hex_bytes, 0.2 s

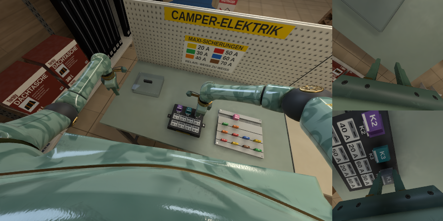R 191 638 328, 0 100 0, 30 0 95, 27. L -300 589 457, 0 100 0, 21 0 -98, 40. Base. Camera 685, 0 88 47, 100 0 0

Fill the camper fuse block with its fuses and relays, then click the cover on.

800800800800800800FDA800800800800800800A28800800800
